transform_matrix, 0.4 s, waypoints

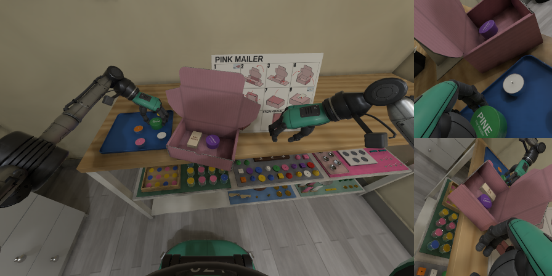R 434 -247 107, 20 -5 -98, 25 97 0, 31, tips 15 24 124, 24 70 126, 7 70 126, -10 40 66, -22 39 60. L 599 225 26, 1 0 -100, 0 100 0, 49, tips 15 -13 124, 24 -76 125, 6 -76 125, -10 -40 61, -21 -40 54. Base. Head 0 41. Camera 139 0 441, 66 0 -75, 0 -100 0
right matrix: -0.948 0.246 0.201 0.434 0.240 0.969 -0.051 -0.247 -0.208 0.000 -0.978 0.107; gripper: 0.031; thumb: 0.015 0.024 0.124; index: 0.024 0.070 0.126; middle: 0.007 0.070 0.126; ring: -0.010 0.040 0.066; little: -0.022 0.039 0.060
left matrix: -1.000 0.000 0.007 0.599 0.000 1.000 0.001 0.225 -0.007 0.001 -1.000 0.026; gripper: 0.049; thumb: 0.015 -0.013 0.124; index: 0.024 -0.076 0.125; middle: 0.006 -0.076 0.125; ring: -0.010 -0.040 0.061; little: -0.021 -0.040 0.054
base: 0.000 0.000 0.000
head: 0.001 0.719

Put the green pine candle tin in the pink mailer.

right matrix: -0.948 0.246 0.202 0.434 0.240 0.969 -0.051 -0.247 -0.208 0.000 -0.978 0.107; index: 0.024 0.071 0.126; little: -0.021 0.039 0.060
left matrix: -1.000 0.004 0.007 0.596 0.004 1.000 0.001 0.224 -0.007 0.001 -1.000 0.062; gripper: 0.034; thumb: 0.016 -0.031 0.122; index: 0.023 -0.068 0.123; middle: 0.006 -0.066 0.122; ring: -0.010 -0.041 0.058; little: -0.021 -0.040 0.053
head: -0.002 0.719
